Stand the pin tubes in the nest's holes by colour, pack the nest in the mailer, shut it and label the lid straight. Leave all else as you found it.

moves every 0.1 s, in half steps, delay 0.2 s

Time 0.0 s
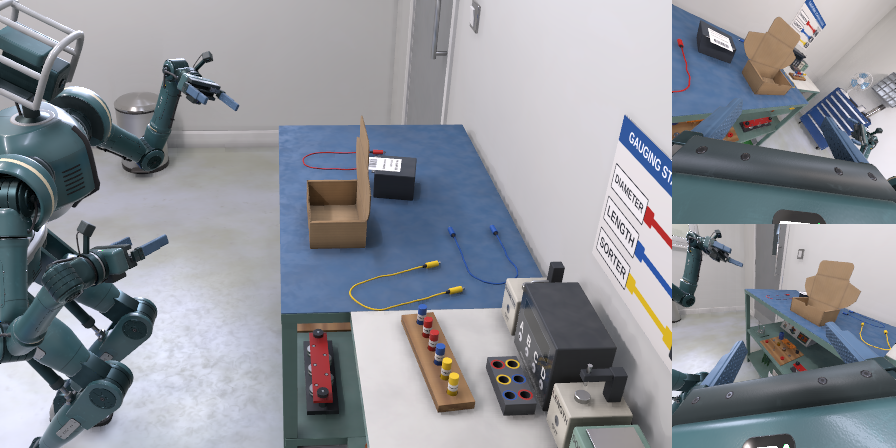C530 R403715596555507583579462451110e330769574 L427698741568519429441458432110e360756783

hold
R500496500 L500496500
R500484500e500484500 L500484500e500484500
R500470500e498468501 L500468500e499468498
R500456500e500456500 L500456500e500456500
R500448500e503452495 L500448500e504448505
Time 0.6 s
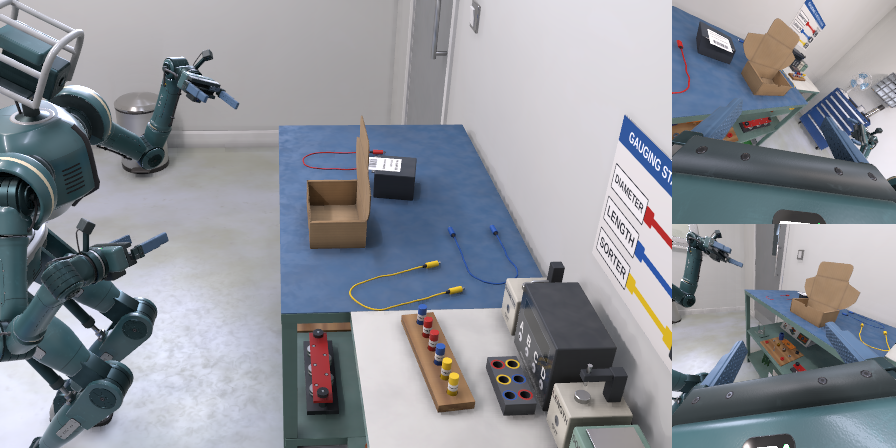C530 R403713596555507583579462451110e330767574 L427695741568519429440458432110e361755784

R500446500e505452493 L500446500e505448506
R500452500e503456497 L500452500e503454503
R500458500e500458500 L500460500e499460498
R500458500e498458501 L500458500e499458498
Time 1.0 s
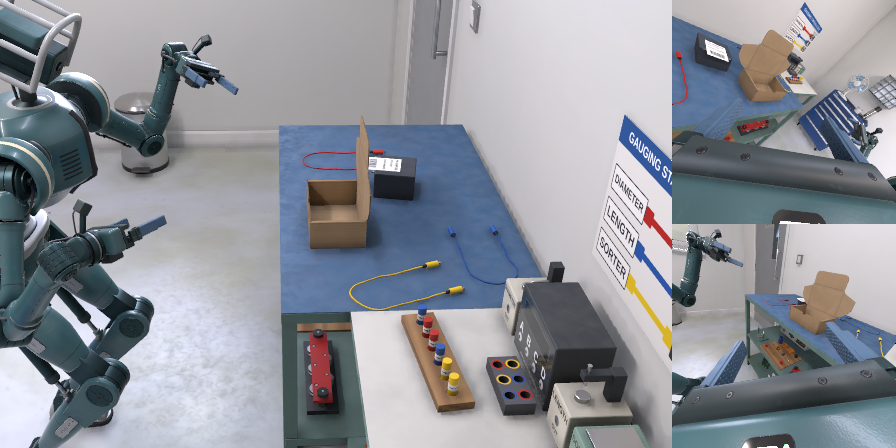C530 R403702596555507583579462451110e331758573 L427684741568519429440458432110e361744784

R500458500e498456501 L500458500e499458498
R500456500e500456500 L500456500e500456500
R500458500e500458500 L500458500e500458500
R500462500e500460503 L500462500e499462498
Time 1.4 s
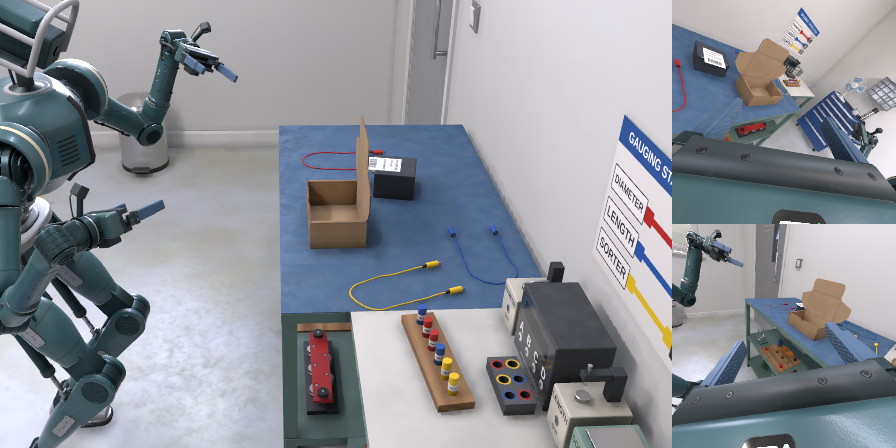C530 R403692596555507583579462451110e331746573 L427674741568519429440458432110e361733784

R500474500e495466509 L500474500e492472493
R500488500e493482508 L500488500
hold
hold
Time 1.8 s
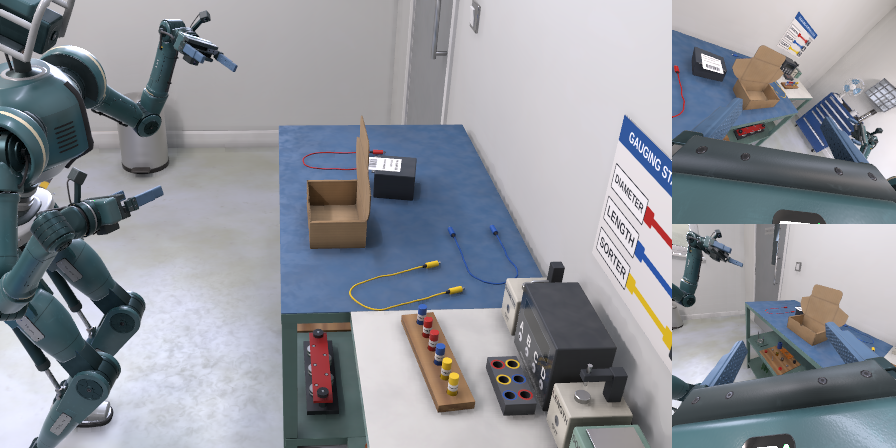C530 R403686596555507583579462451110e331740573 L427669741568519429441458432110e361728784

hold
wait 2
B501499501
B502496502
B503494503
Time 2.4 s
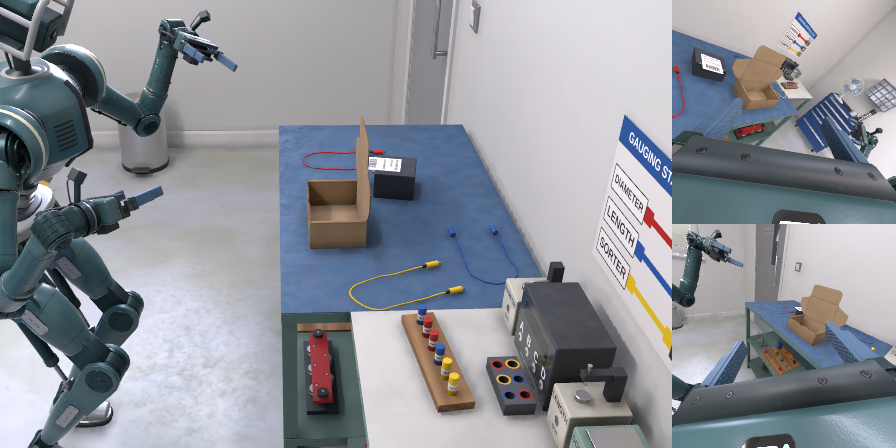C530 R403686596555507583579462451110e330740574 L427669741568519429441458432110e360727783

B504491504
B505488505
B506486507
B508484508
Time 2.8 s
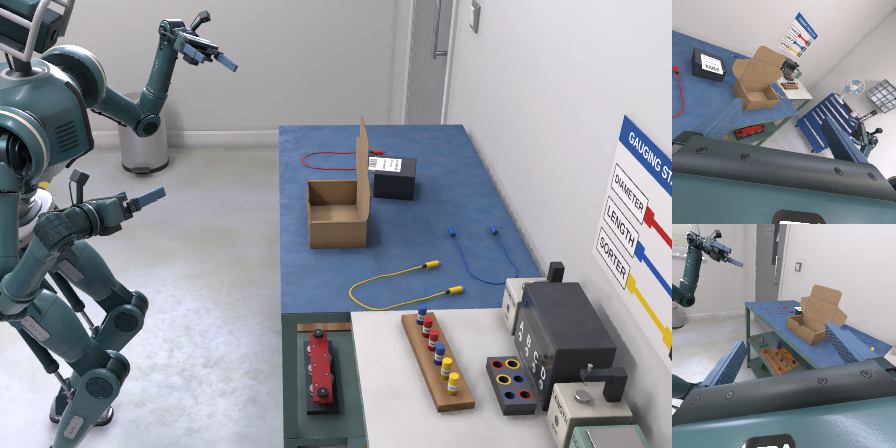C530 R405686594555507584579462452110e332740572 L427669740568519430441458431110e360727781

B509481509
B510478510
B511476512
B512475513
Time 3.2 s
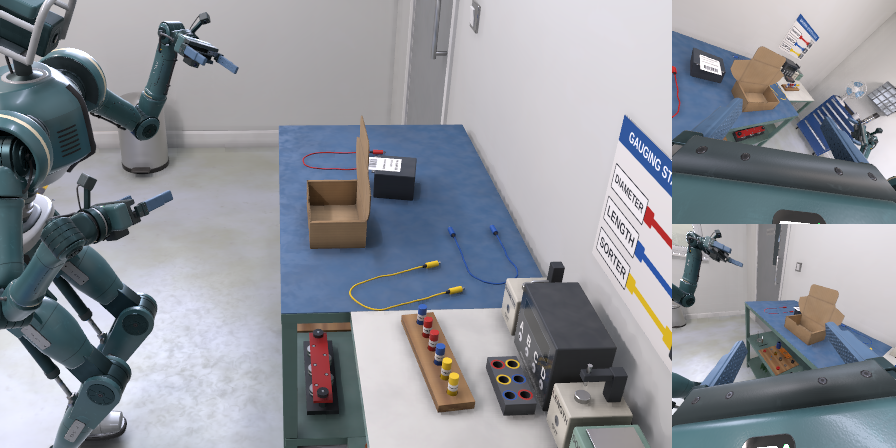C530 R410686589552507585580462454110e339740563 L429669735570519431443458430110e361727773

B513473514
B514471514
B515468515
B516467516
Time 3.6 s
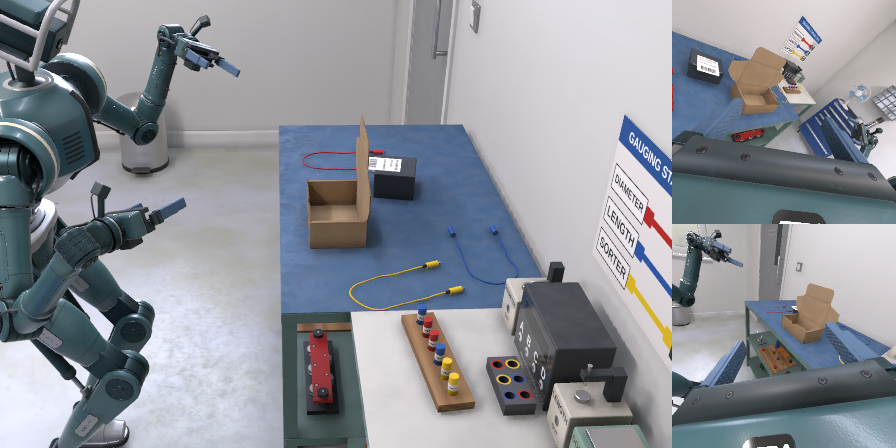C530 R418686581549507587582462457110e348740553 L431669728573519434446458428110e362727764

B516465517
B517464518
B518463519
B519462519
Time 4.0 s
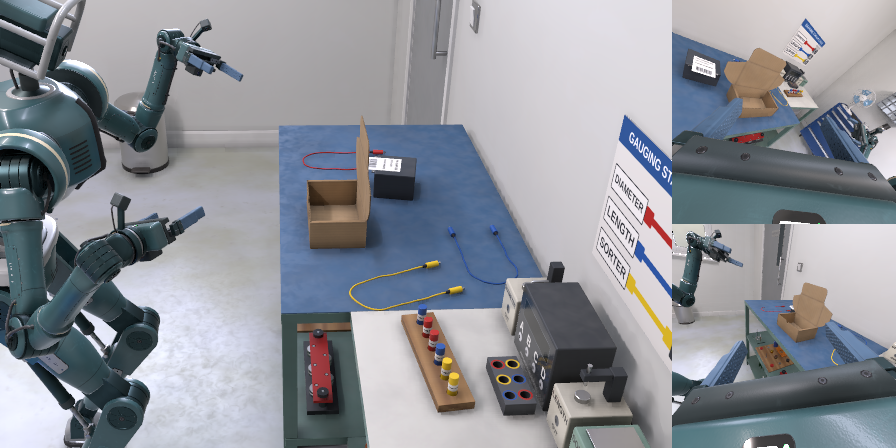C530 R428686573545507589584462460110e357740543 L434669720575519437449458425110e363727755

B519461519
B519460520
B519459520
B519459520
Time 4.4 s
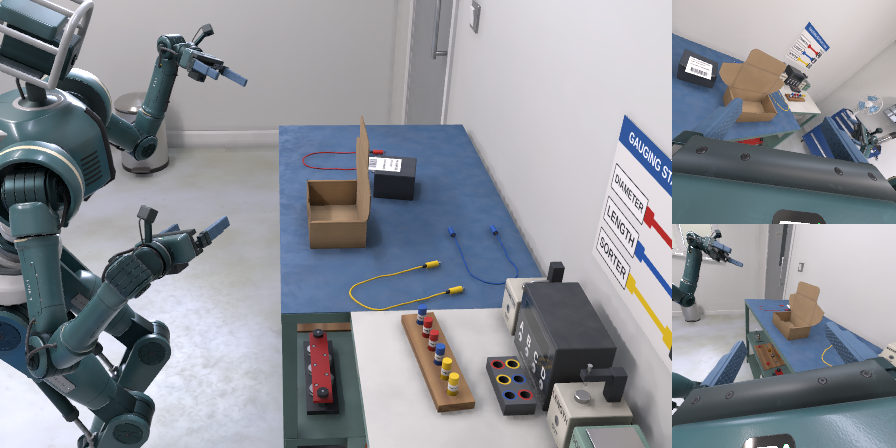C530 R442686562540507591586462466110e375740526 L439669709579519442453458422110e367727737

B520459520
B520459521
B520459521
B520459520
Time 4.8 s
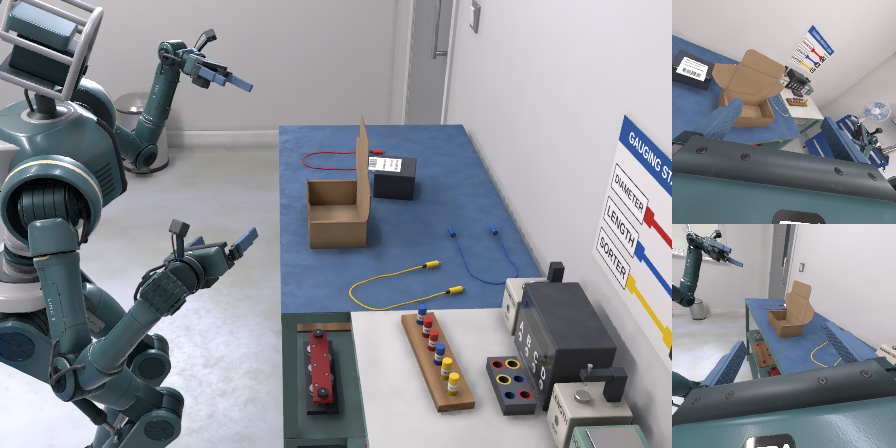C530 R454686553535507593588462470110e388740515 L444669700582519446457458420110e370727726

B519459520
B519459520
B519460519
B519462519
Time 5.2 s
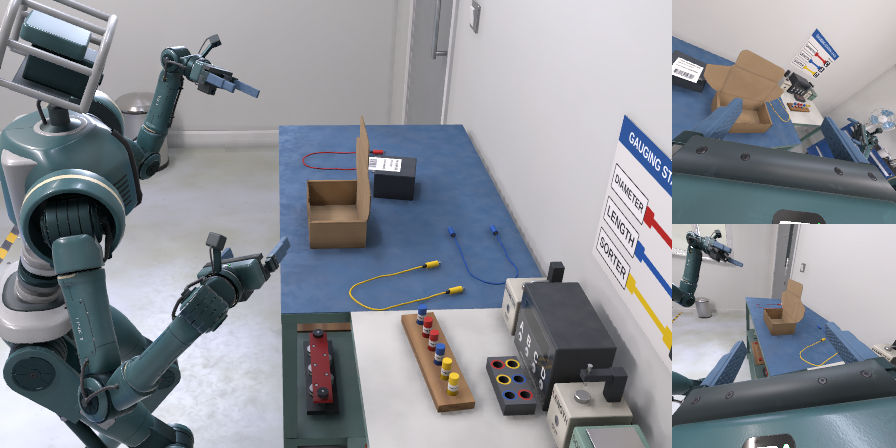C530 R471686543529507596589462476110e409740499 L451669689585519452463458417110e375727709

B518463518
B517464518
B516465517
B516466517
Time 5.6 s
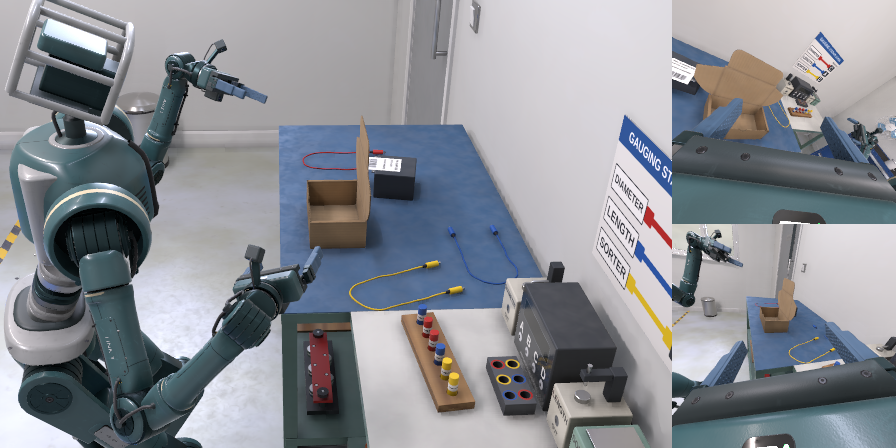C530 R485686536523507597591462481110e425740489 L457669680588519457467458415110e381727696

B515468516
B514470515
B513472513
B513474513
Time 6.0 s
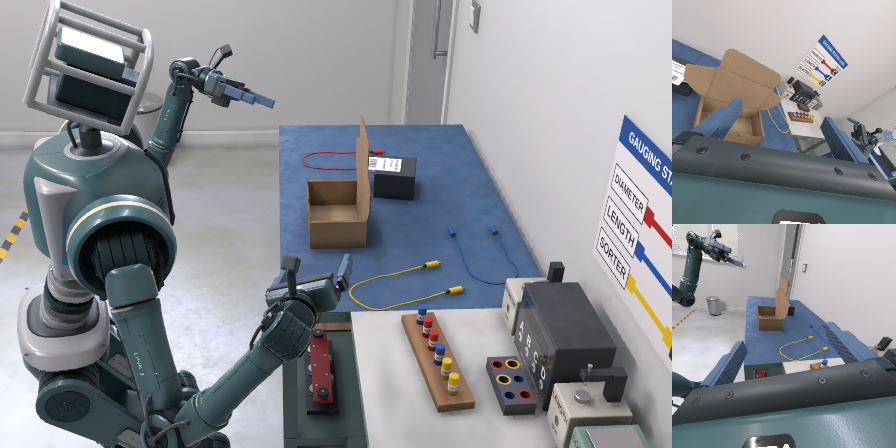C530 R496686531519507598591462485110e437740482 L462669674590519460471458414110e384727687

B512476512
B510478511
B509480509
B508483508
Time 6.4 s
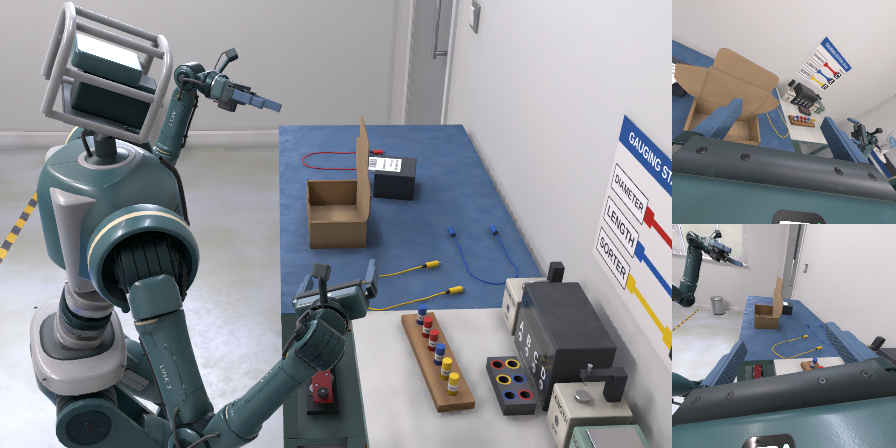C530 R507686526515507599592462489110e451740474 L467669668591519464475458413110e390727677

B507485507
B506488506
B504490505
B503493504
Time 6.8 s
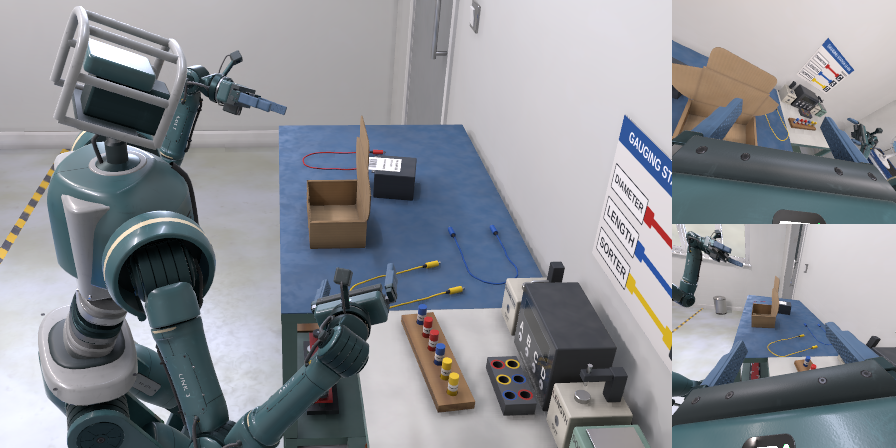C530 R513686523513507599592462491110e457740471 L470669664592519466477458413110e392727673

B502496502
hold
hold
hold
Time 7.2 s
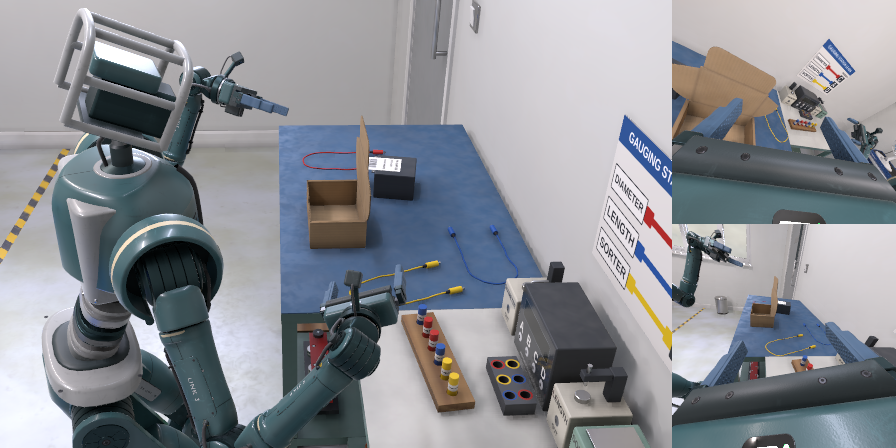C530 R516686522512507599592462492110e461740470 L471669663592519467478458412110e393727671

hold
hold
R511508501495512509460
R522518502489522519460
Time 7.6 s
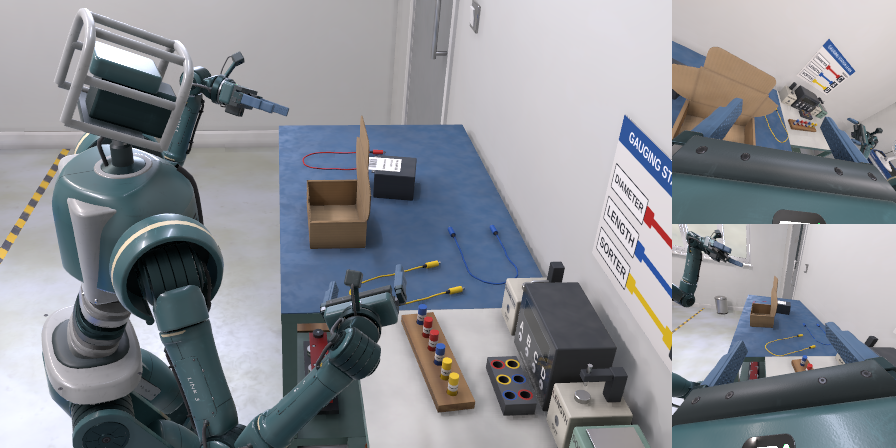C530 R516686522512507599592462491110e460740470 L471669663592519467478458412110e393727671

R527522501486528521460
R528522500486528521460
R527522501486528521460
R527522501486528521460
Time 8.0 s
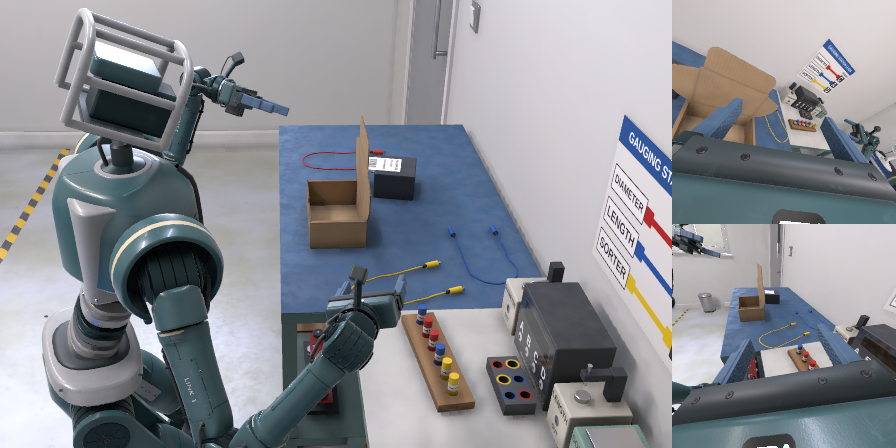C530 R520690523526517595594472480084e458739467 L471669663592519467478458412110e393727671

R526522500486528521460
R526522500488528523468
R524522498488528523500
R524522498486528521500
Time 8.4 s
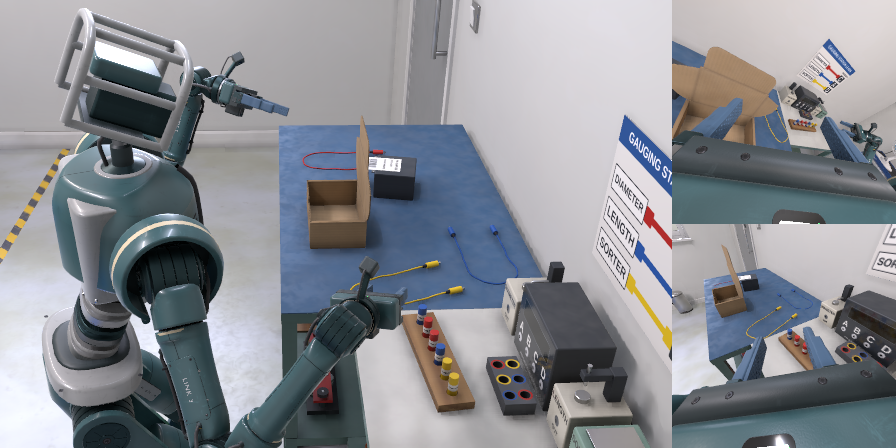C530 R526694523540531586592484463048e458736462 L471669663592519467478458412110e393727671

R524522498486528521500
R524522498486528521500
R523522500486528521500
R523522500488528523500
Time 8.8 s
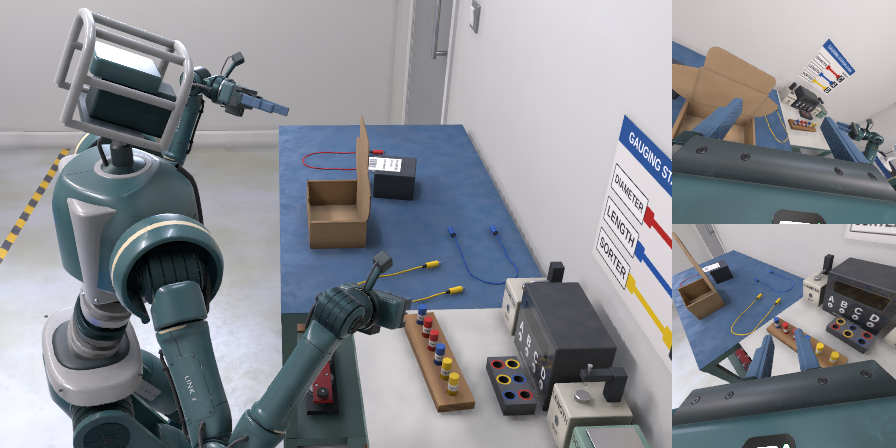C530 R532700523551548571583495444030e461729456 L471669663592519467478458412110e393727671

R523522500488528523500
R522522498486528521500
R522524498486528521500
R522524498488528523500
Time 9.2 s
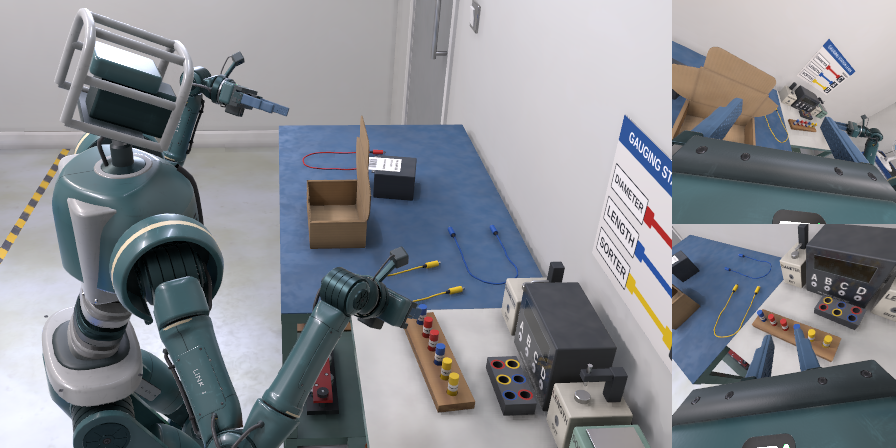C530 R536704523555561557572500430030e466722453 L471669663592519467478458412110e393727671

R522524498488528523500
R523524497486526521500
R524526498486526521500
R524530498486528521500
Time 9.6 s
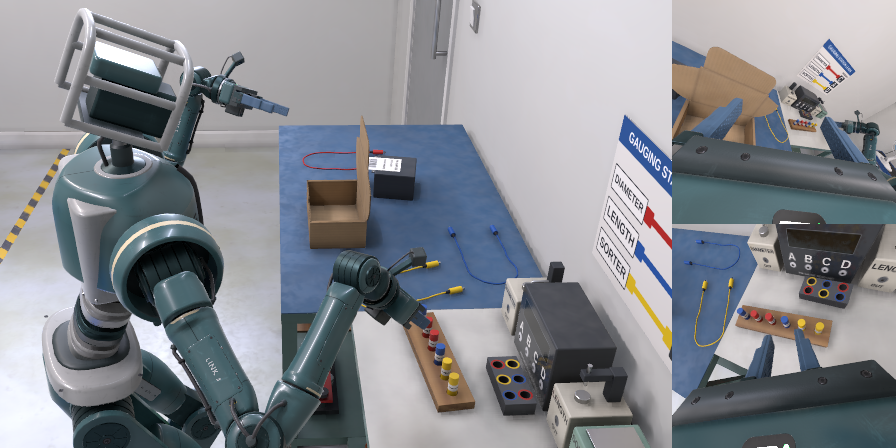C530 R541709523554575539556503417030e474712451 L471669663592519467478458412110e393727671

R526534500488528523500
R531542501486526521500
R541560503490520516500
R548572505495512509500
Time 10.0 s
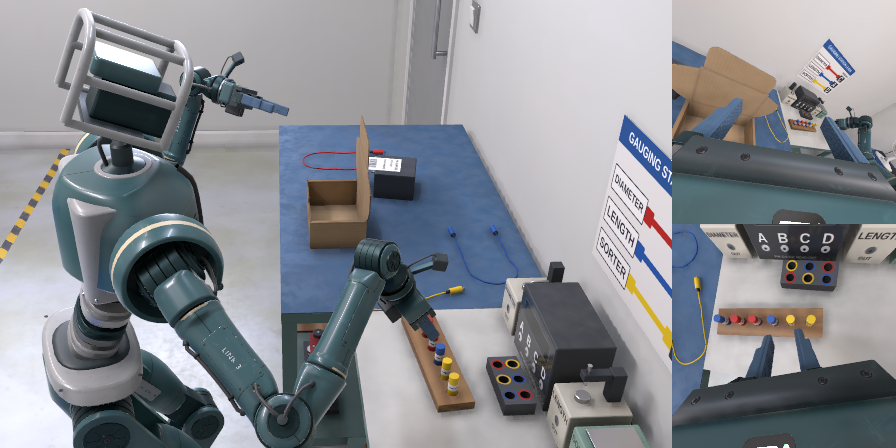C530 R547717522546587519536501407030e487709459 L471669663592519467478458412110e393727671

R534552504
R514520502
hold
hold
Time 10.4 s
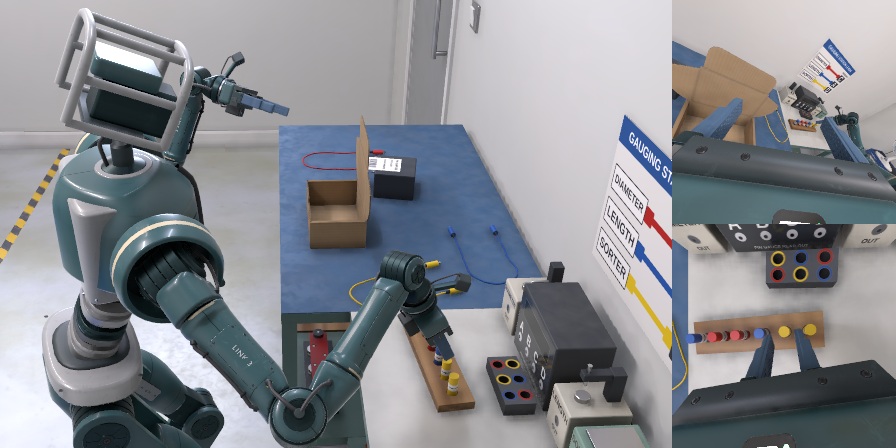C530 R554727523543589514530500405030e488712463 L471669663592519467478458412110e393727671

hold
R503524500
R507548502499500498500
R512556506e489524509
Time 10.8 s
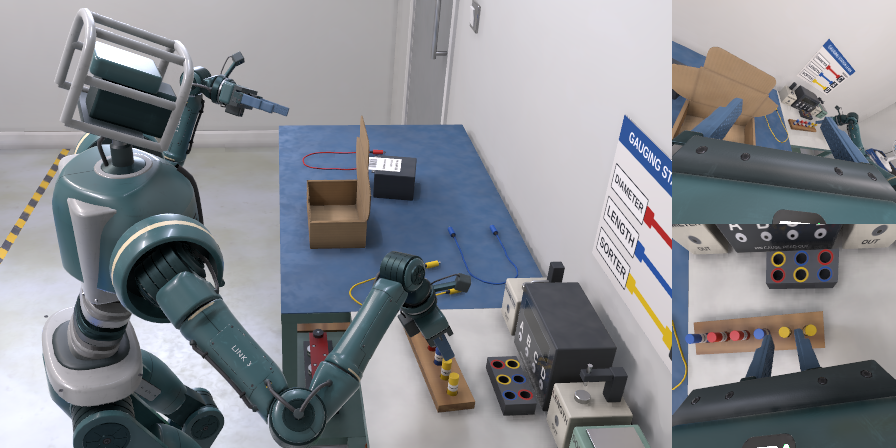C530 R554727523543589514530500405030e488712463 L471669663592519467478458412110e393727671

R516546507
R511528504
hold
R500500500
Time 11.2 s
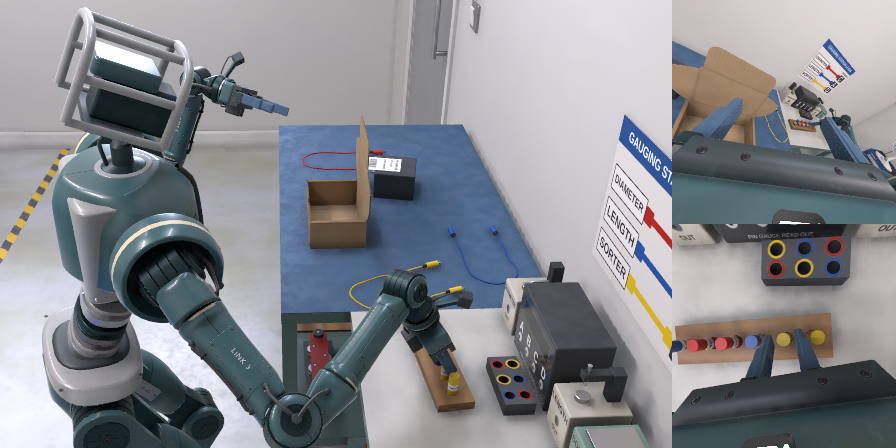C530 R557738524544589514530500405030e486716464 L471669663592519467478458412110e393727671

R500500500500500500470
hold
R500500500
hold
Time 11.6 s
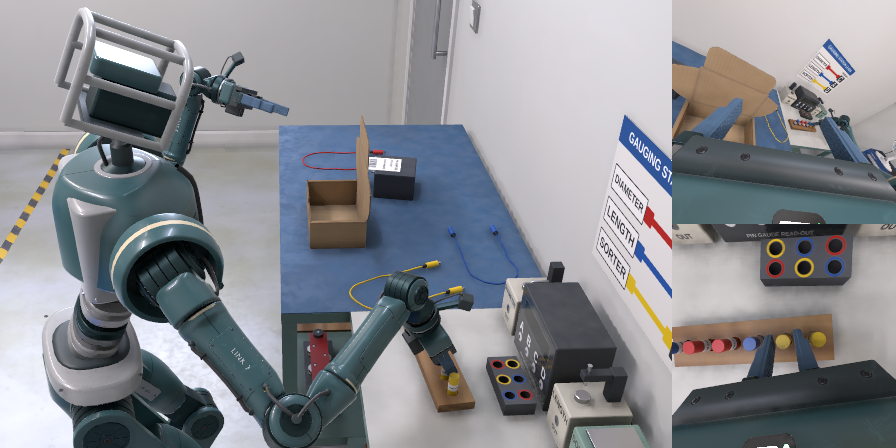C530 R557738524544589514530500405023e486716464 L471669663592519467478458412110e393727671

hold
hold
R501456502
R506416501
R530406502501508502500
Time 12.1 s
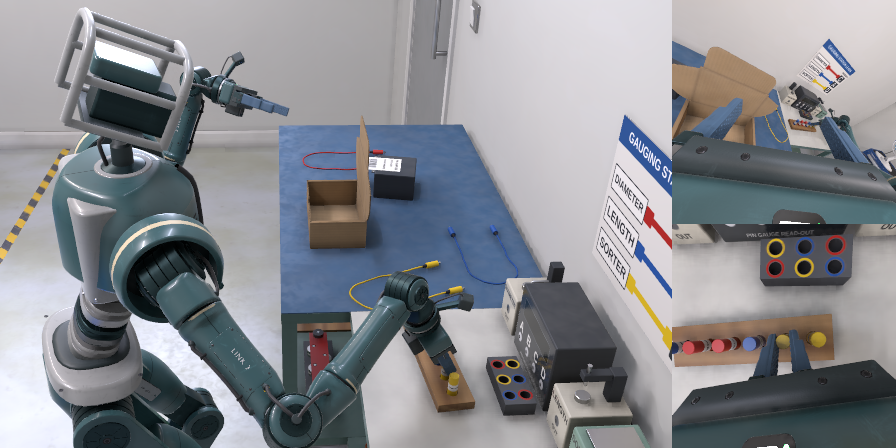C530 R557738524544589514530500405017e486716464 L471669663592519467478458412110e393727671

R557428500501516502500
R582450493500522500500
R590472484500524500500
R579508477499522498500
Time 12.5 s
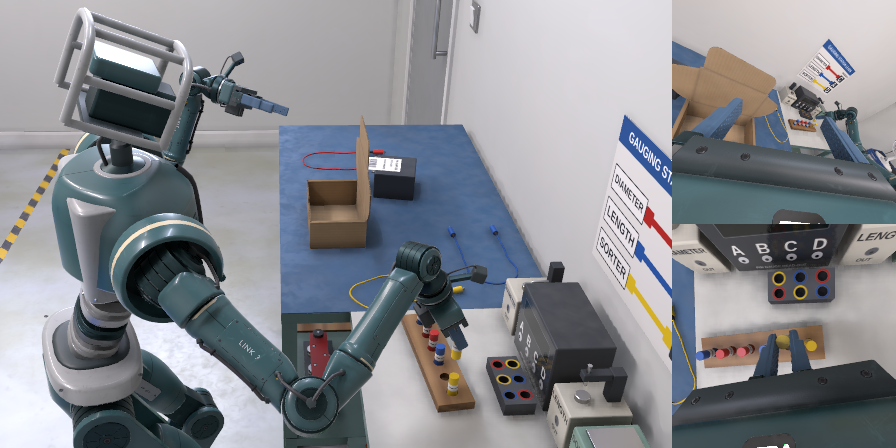C530 R565720524544589511523501403017e497709473 L471669663592519467478458412110e393727671

R562538475499518498500
R536536484499512498500
hold
R502502499
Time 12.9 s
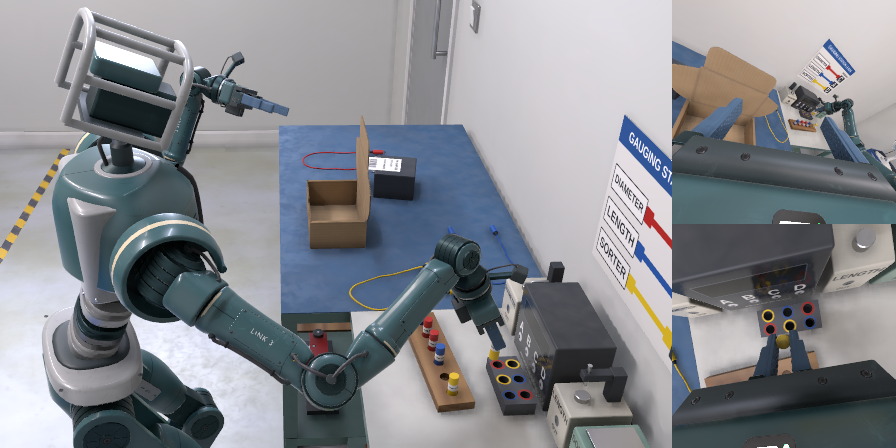C530 R579722521544590505510500401017e501707478 L471669663592519467478458412110e393727671

hold
hold
hold
hold
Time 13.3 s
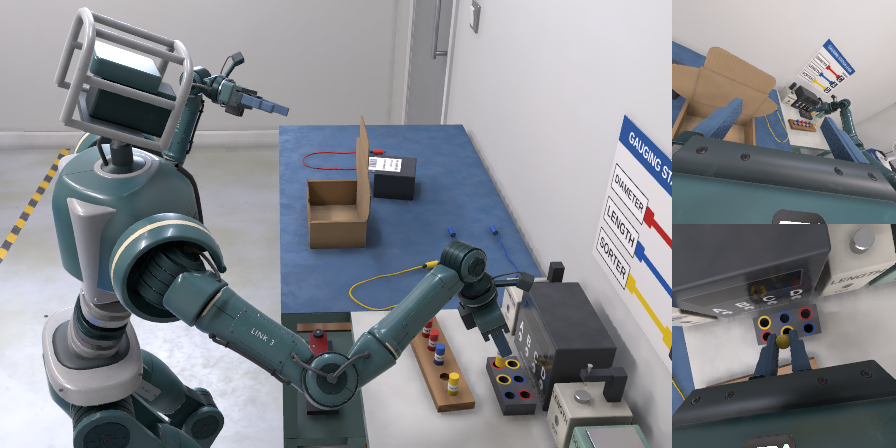C530 R581724520545589503508500400017e501707479 L471669663592519467478458412110e393727671

R510520500
R520542499
R516552500
R506548501
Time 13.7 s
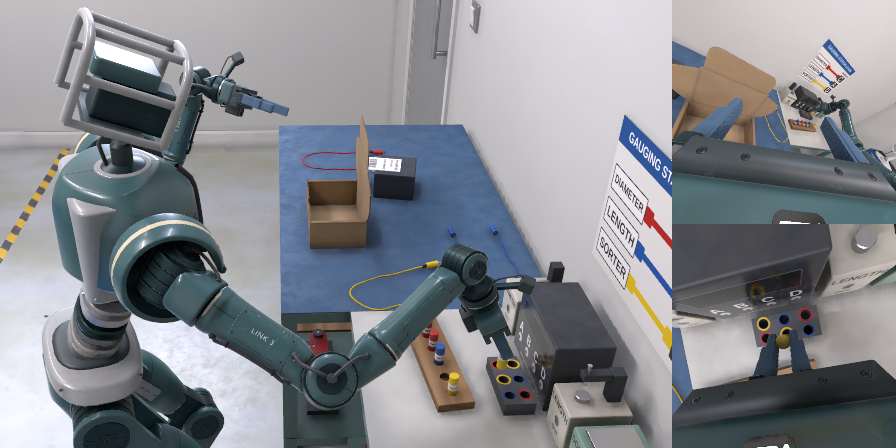C530 R582726520545589504508500400017e501707479 L471669663592519467478458412110e393727671

R500546500e488524502
R500540500
R492526499
R483508498
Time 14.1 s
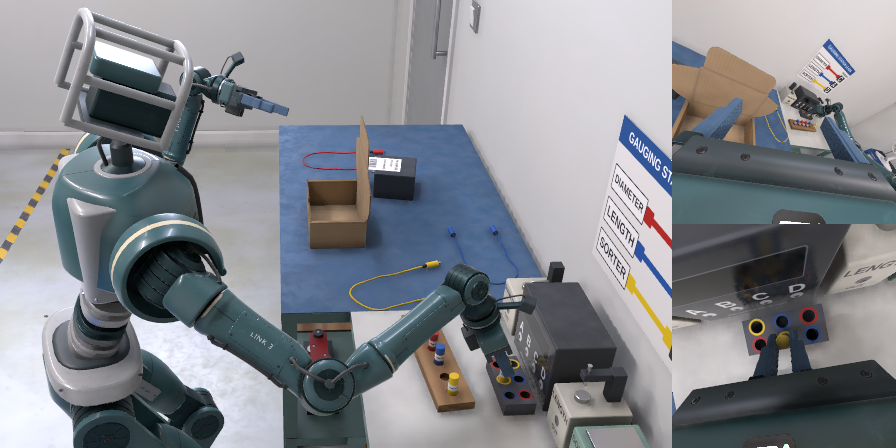C530 R584736520545589504508500400017e499711480 L471669663592519467478458412110e393727671

R478500498
R479500499
R480502498
R483502498500500500515
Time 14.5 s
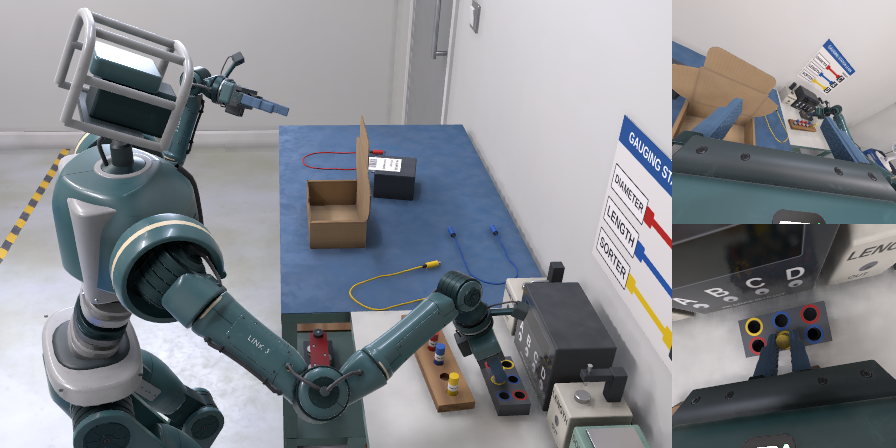C530 R580738520545589504508500400017e496713477 L471669663592519467478458412110e393727671

R489504499500500500513
R496502501
hold
hold
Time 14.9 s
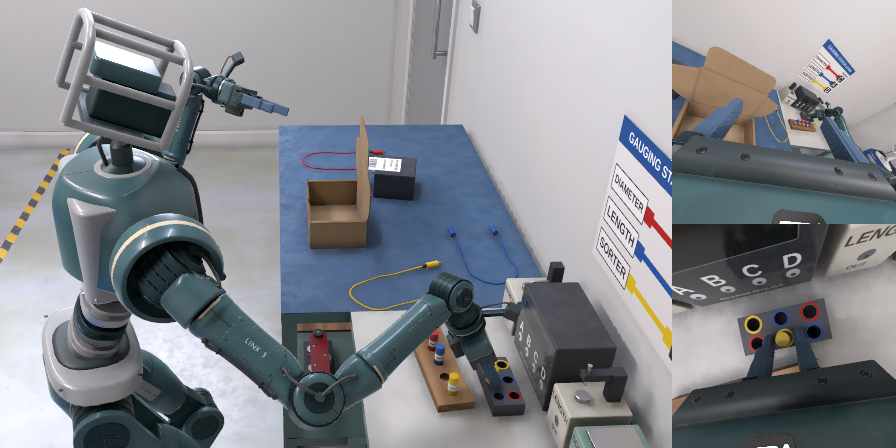C530 R578739519546589504508500400030e495714475 L471669663592519467478458412110e393727671

hold
R494462499
R483426495501498502500
R463418483500494503500
R442440472499488506500
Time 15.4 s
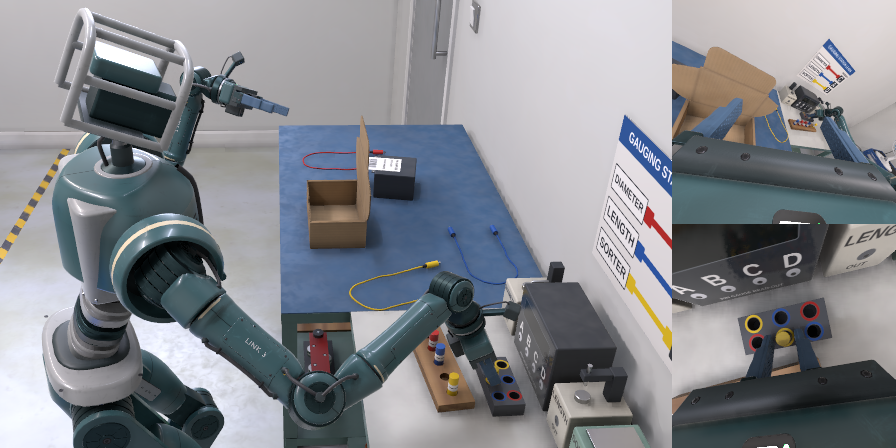C530 R577737519545589504508500400030e496713475 L471669663592519467478458412110e393727671

R422462470499486506500
R414482476499484508500
R429518488499486508500e462506456
R452548495499490506500e463516470
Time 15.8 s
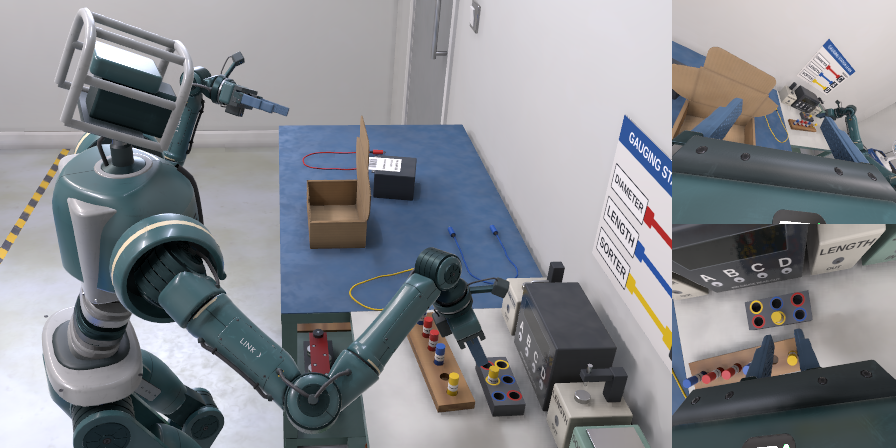C530 R566723515543590506515500401030e493709467 L471669663592519467477458412110e393727671

R476542499
R492516499
hold
hold
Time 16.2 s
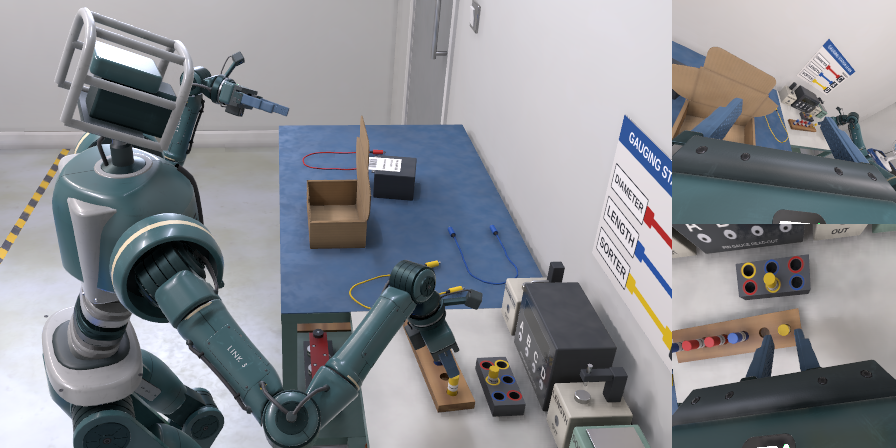C530 R555729513539592509522500402030e486710459 L471669663592519467477458412110e393727671

hold
R507518502
R515536503
R518548503
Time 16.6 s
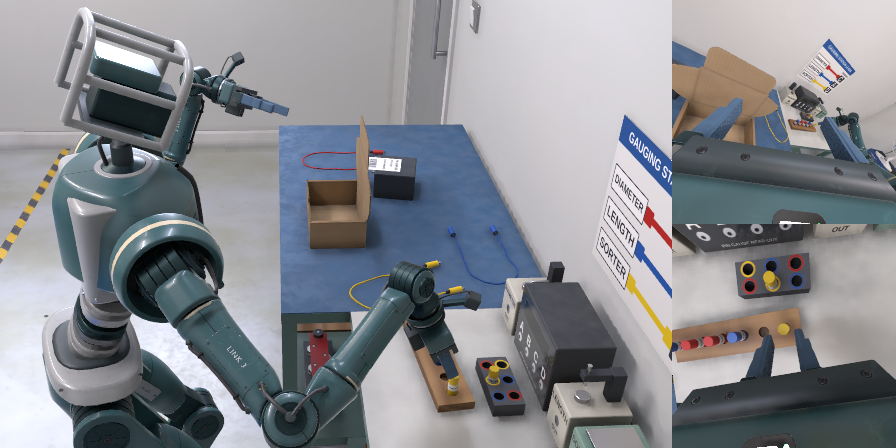C530 R555729513539592509522500402030e486710459 L471669663592519467478458412110e393727670

R515542503500498500500
R510526502
R504510502
hold
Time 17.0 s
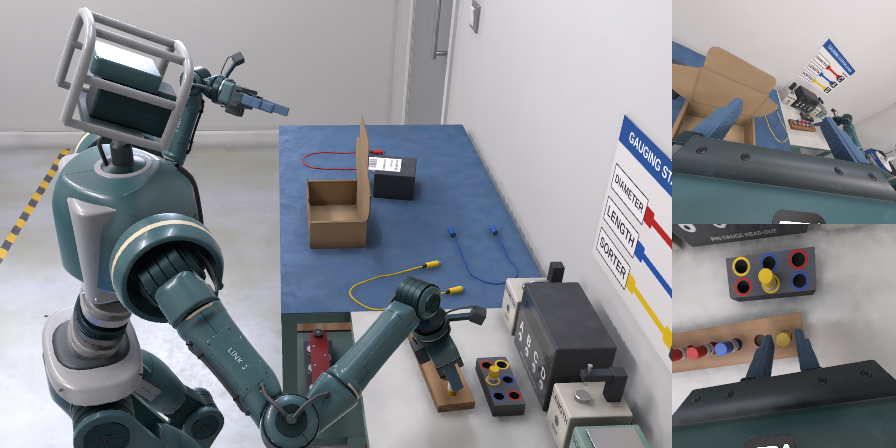C530 R559738514538592509523500403030e485713461 L471669663592519467478458412110e393727670

R500500500500500500471
hold
hold
hold
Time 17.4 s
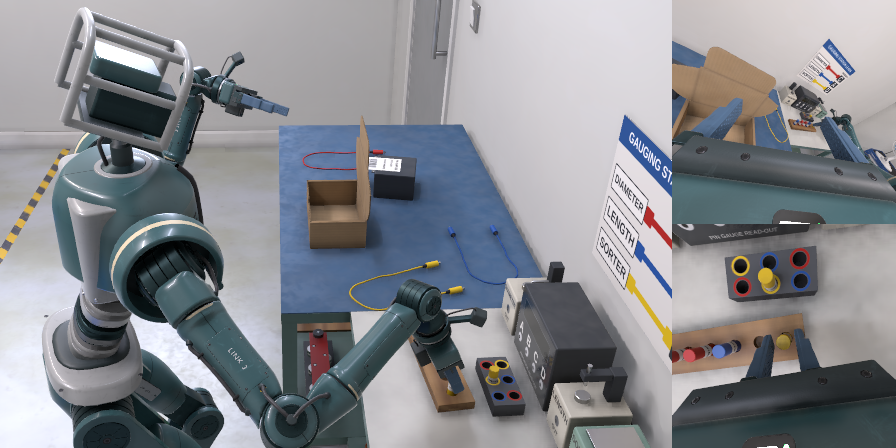C530 R559738514539592509523500403025e485713461 L471669663592519467478458412110e393727670

hold
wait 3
R500452500500502500500
R505410503
R534402516499500498500
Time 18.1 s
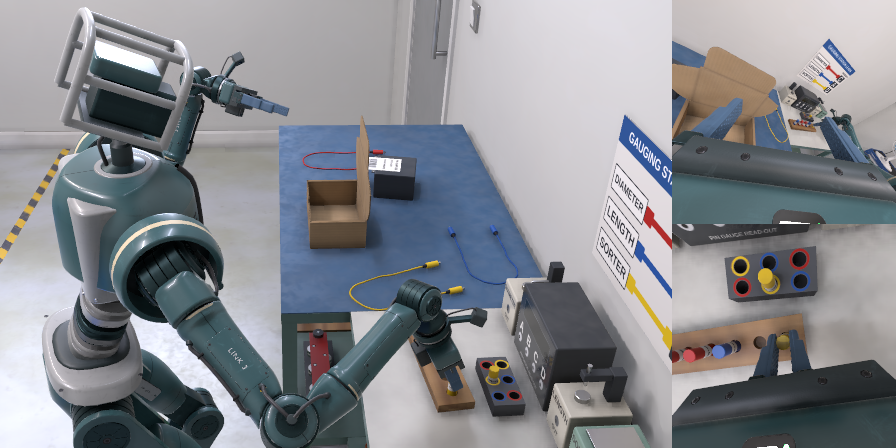C530 R559738514539592509523500403017e485713461 L471669663592519467478458412110e393727670

R563430531
R583454546500498500500
R586476556500496500500
R575510558
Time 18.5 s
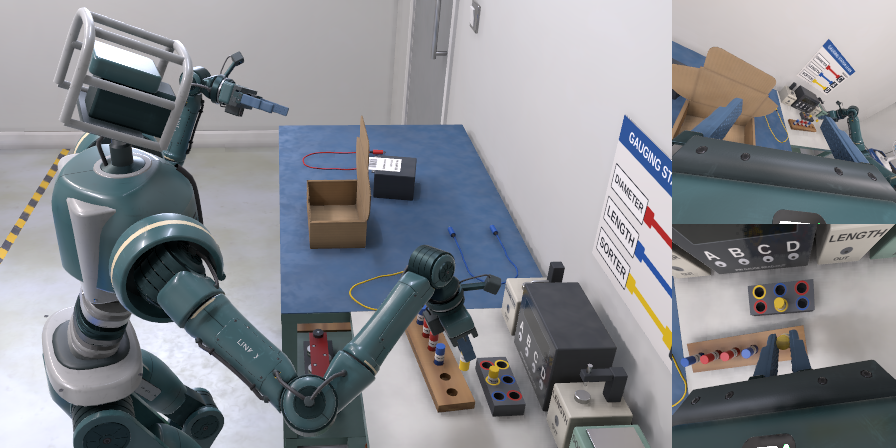C530 R568720518539592509523500403017e498706473 L471669663592519467478458412110e393727670

R557538552e522506562
R532536531
hold
hold
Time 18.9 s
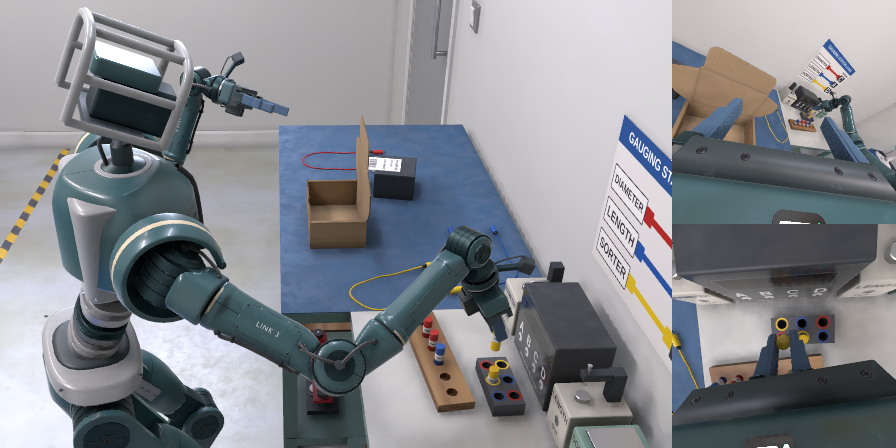C530 R581722528538592509524500403017e504704485 L471669663592519467478458412110e393727671

R500502500
hold
R500502500500498500500
hold
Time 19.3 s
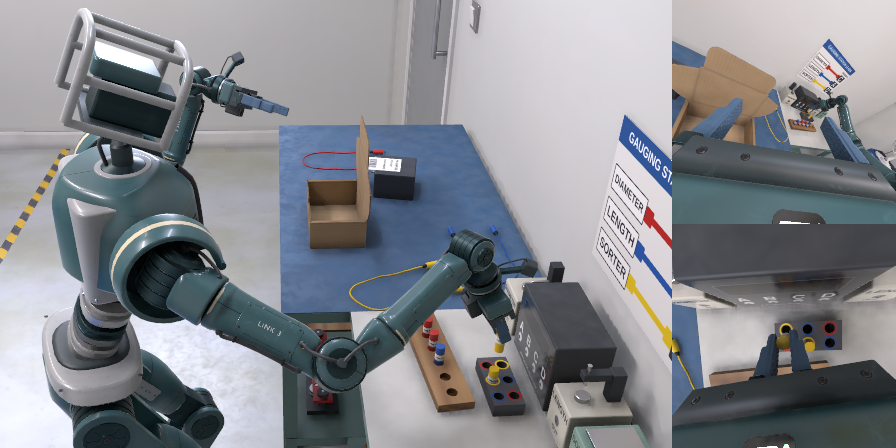C530 R582724530539592509524500403017e504705486 L471669663592519467478458412110e393727671

R500500500
R501502502
R511516504
R519530505
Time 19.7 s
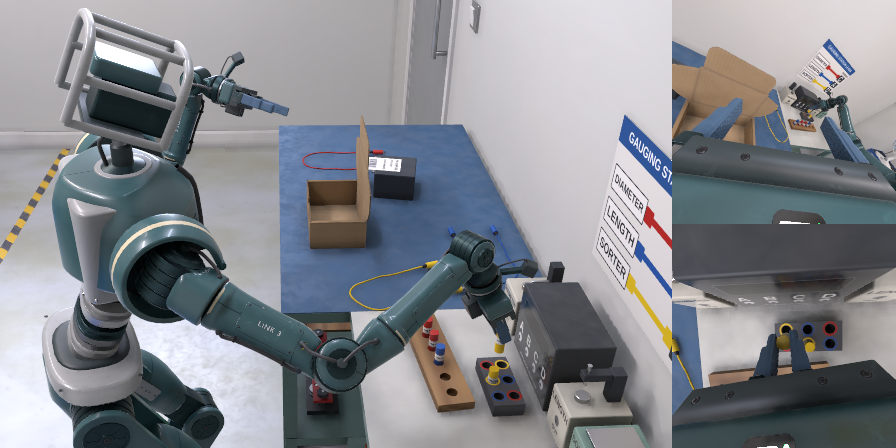C530 R582724530539592510525500403017e504705486 L471669663592519467478458412110e393727671

R515538503
R506538501
R500538500
R500536500
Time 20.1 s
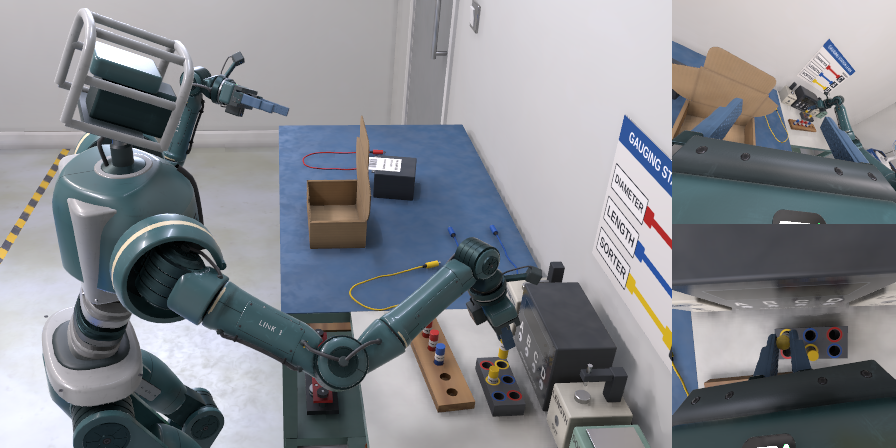C530 R585730531538592510525500403017e504707488 L471669663592519467478458412110e393727671

R500534500
R500532500500500500515
R500520500500500500513
hold
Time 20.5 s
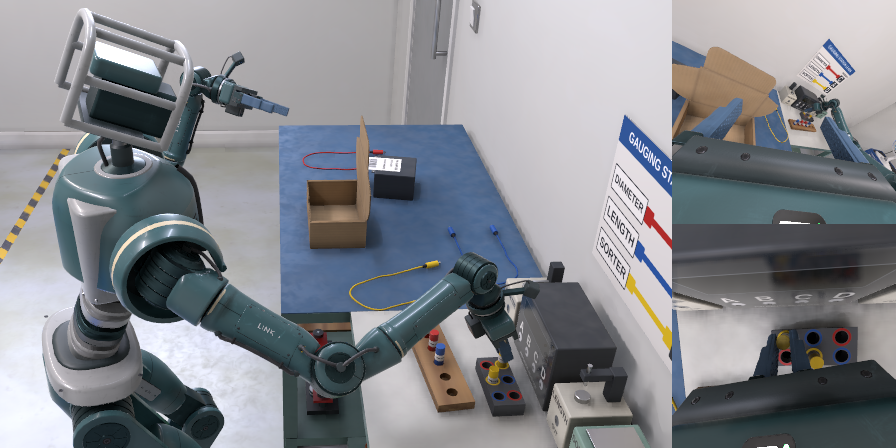C530 R585736531539592510525500403017e503709487 L471669663592519467478458412110e393727671

hold
hold
hold
R494462499
R483426501
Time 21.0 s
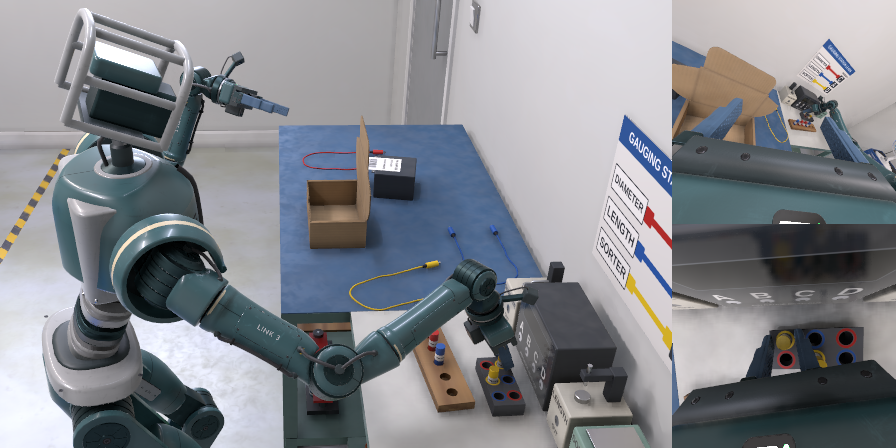C530 R585739531539592510525500403030e502710487 L471669663592519467478458412110e393727671

R459420507500496500500
R435444511500492500500
R419464514500490500500e482516471
R409478514500490500500
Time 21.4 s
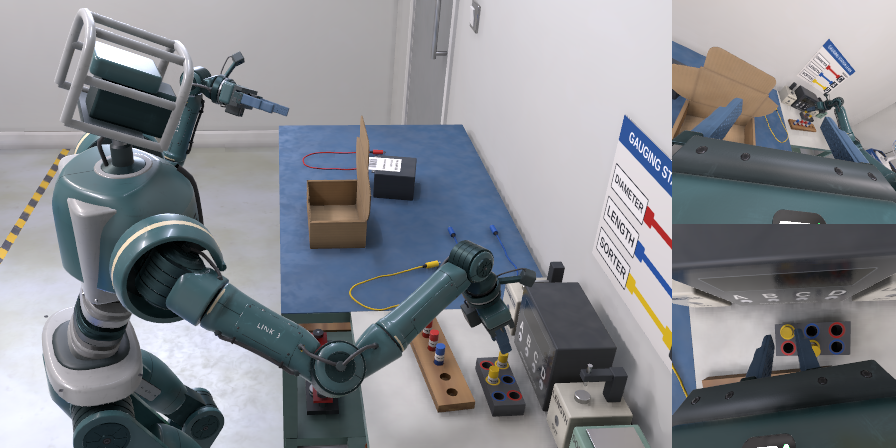C530 R581728531539592510526500403030e503707485 L471669663592519467478458412110e393727671

R407488508501488502500e474508452
R409500501500488503500e472496440
R426528498500490503500
R449552500
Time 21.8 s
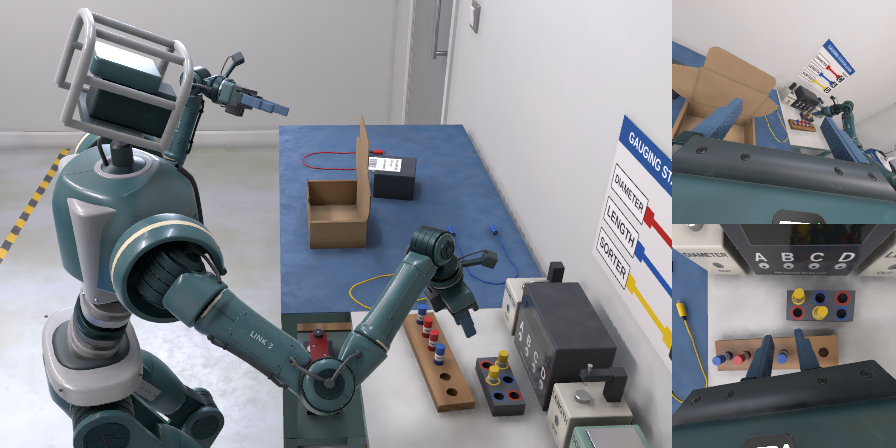C530 R563722533539591513533500406030e499709477 L471669663592519467477458412110e393727671

R474542500501496502500
hold
hold
hold
